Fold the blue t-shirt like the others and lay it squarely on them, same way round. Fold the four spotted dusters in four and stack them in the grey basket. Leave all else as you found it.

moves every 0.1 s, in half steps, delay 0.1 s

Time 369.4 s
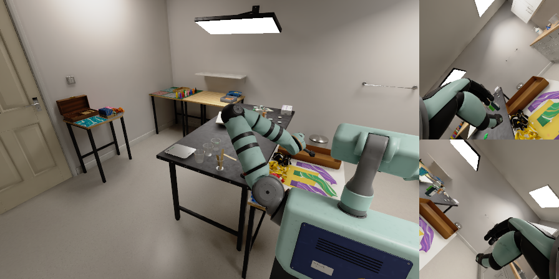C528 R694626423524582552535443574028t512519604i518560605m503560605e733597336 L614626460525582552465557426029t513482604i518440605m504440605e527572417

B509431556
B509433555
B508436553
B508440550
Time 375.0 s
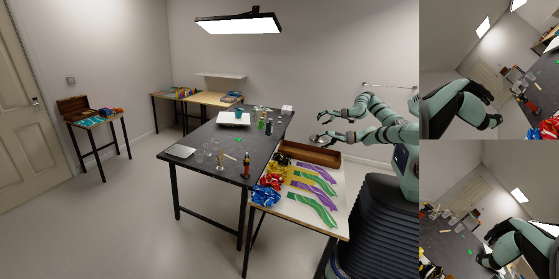C528 R681625545450582527428443538028t512519604i518560605m503560605e771597580 L640626467449582527572557462029t513482604i518440605m504440605e679572379

R502506500498500498500 L503504507498500498500
R501512494497498493500 L505512507495502495500e488508508
R499524485494498488500 L506524512492504488500e478514514
R499538479491498484500 L507538516491506484500e473514521
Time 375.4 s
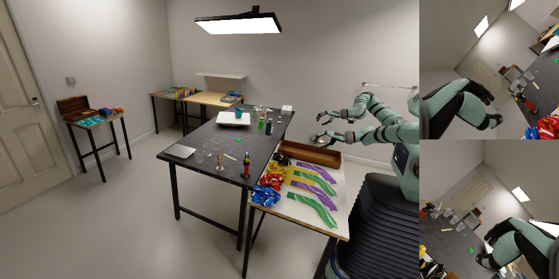C528 R681628545452584525425446539028t512519604i518560605m503560605e769598580 L641628470452584526574554459029t513482604i518440605m504440605e677573381

R497548475489496477500 L508548520488508479500e469520528
R497556475487494475500 L513556525485508476500e464524531
R497560475487496475500 L515560524485508476500
R497560475487496475500 L516558520485508476500
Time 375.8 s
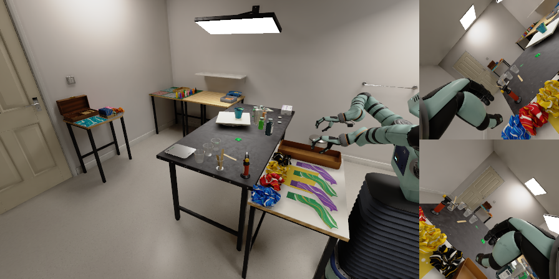C528 R681641540467593516416463541028t512519604i518560605m503560605e762599579 L643640474468593519579537451029t513482604i518440605m504440605e670577388

R499558475487494475500 L519558515485510474500
R500558473489494475500 L523560509487510477500
R502562474492496482500 L524562503489506483500
R504564474494496488500 L524564501492506488500
